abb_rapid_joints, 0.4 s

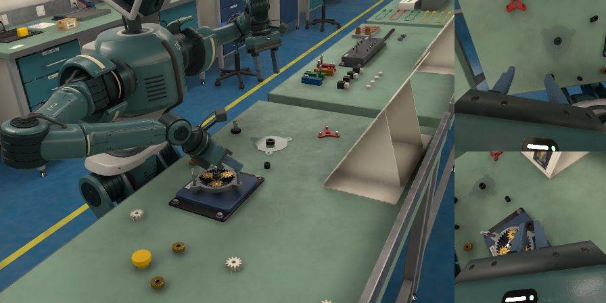R joints 100 67 -110 132 -94 33 0, 395 -113 105, 31 66 -69, 90 -43 0, 17. L joints 148 97 -116 142 -73 104 29, 271 324 190, 19 -7 -98, -35 -94 0, 61. Torso joints 359. Base. Camera 929 -966 669, -48 74 -46, 85 51 -6
T_ROB_R: MoveAbsJ [100.5,67.3,-109.8,132.2,-93.8,33.3,-0.2], vmax, fine, tool0;
T_ROB_R: g_MoveTo 16.9;
T_ROB_L: MoveAbsJ [148.4,96.6,-116.0,141.5,-73.3,103.9,28.7], vmax, fine, tool0;
T_ROB_L: g_MoveTo 61.4;
Set_torso [359.5];
Set_base [0.0,0.0,0.0];

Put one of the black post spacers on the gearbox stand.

T_ROB_R: MoveAbsJ [98.6,67.1,-110.6,132.0,-96.6,31.9,0.4], vmax, fine, tool0;
T_ROB_R: g_MoveTo 11.6;
T_ROB_L: MoveAbsJ [148.4,96.5,-116.0,141.5,-73.3,103.9,28.7], vmax, fine, tool0;
